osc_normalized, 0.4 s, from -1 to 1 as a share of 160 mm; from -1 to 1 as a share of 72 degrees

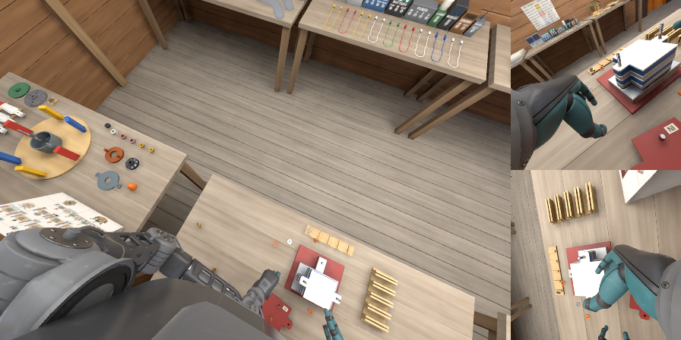R 81 -336 194, 74 51 -43, -12 -53 -84, 40, tips 15 8 125, 15 83 125, 6 44 74, -10 40 66. L 72 -125 96, -3 -20 -98, -98 21 -1, 30, tips 15 -16 124, 15 -77 125, 7 -44 74, -10 -40 66. Base. Camera 208 24 995, 30 15 -94, 44 -90 0

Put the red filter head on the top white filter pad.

[-0.237, 0.098, -0.145, -0.218, -0.086, 0.320, 0.34, 0.000, -0.005, 0.000, 0.000, -0.007, -0.002, 0.001, 0.003, 0.002, 0.000, 0.000, 0.007, -0.501, 0.016, -0.207, -0.132, 0.028, 0.024, 0.39, 0.000, 0.000, 0.000, 0.000, 0.000, 0.000, 0.000, 0.000, 0.000, 0.000, 0.000, 0.000, 0.000, 0.000, 0.000]
